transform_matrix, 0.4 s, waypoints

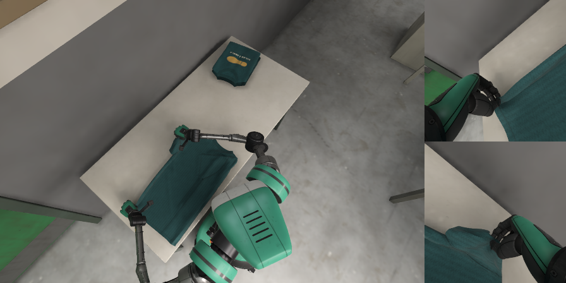R 618 -212 900, 13 0 -99, 99 0 13, 1, tips 16 44 122, 21 59 125, 4 59 124, -13 56 122, -28 58 110. L 556 279 858, 12 0 -99, -99 1 -12, 0, tips 17 -45 122, 21 -58 125, 5 -55 125, -13 -51 121, -28 -53 109. Base. Camera 87 143 2248, 24 -31 -92, -79 -62 0
right matrix: 0.003 0.991 0.132 0.618 1.000 -0.002 -0.004 -0.212 -0.004 0.132 -0.991 0.900; gripper: 0.001; thumb: 0.016 0.044 0.122; index: 0.021 0.059 0.125; middle: 0.004 0.059 0.124; ring: -0.013 0.056 0.122; little: -0.028 0.058 0.110
left matrix: -0.008 -0.993 0.119 0.556 -1.000 0.008 0.000 0.279 0.000 -0.119 -0.993 0.858; gripper: 0.000; thumb: 0.017 -0.045 0.122; index: 0.021 -0.058 0.125; middle: 0.005 -0.055 0.125; ring: -0.013 -0.051 0.121; little: -0.028 -0.053 0.109
base: 0.000 0.000 0.000

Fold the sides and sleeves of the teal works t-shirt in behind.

right matrix: 0.004 0.981 0.194 0.583 1.000 -0.004 -0.002 -0.213 -0.001 0.194 -0.981 0.923; gripper: 0.000; thumb: 0.017 0.053 0.117; index: 0.020 0.050 0.121; middle: 0.004 0.057 0.123; little: -0.028 0.059 0.110
left matrix: -0.007 -0.984 0.177 0.539 -1.000 0.008 0.002 0.279 -0.004 -0.177 -0.984 0.865; thumb: 0.019 -0.071 0.108; index: 0.020 -0.039 0.117; middle: 0.005 -0.047 0.121
